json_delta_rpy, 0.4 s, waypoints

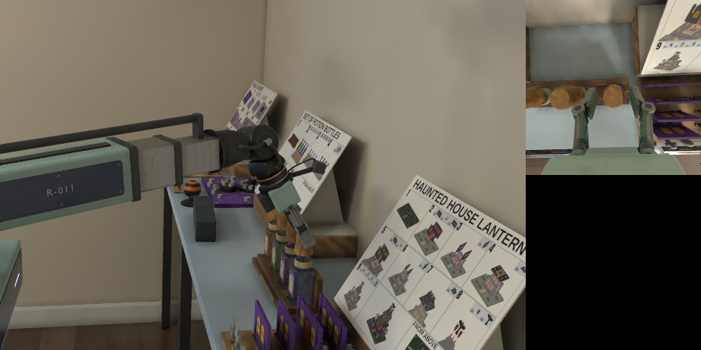R 702 252 974, 50 0 -86, -1 -100 0, 53. Base. Camera 315 -989 1429, 22 94 -25, 98 -21 5

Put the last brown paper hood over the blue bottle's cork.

{"arm": {"position": {"x": -41.1, "y": 0.3, "z": 69.7}, "rotation": {"roll": 0.0, "pitch": 0.1, "yaw": 0.0}, "grip": 0.73}, "base": {"forward": 0.0, "left": 0.3, "turn_left": 0.0}}
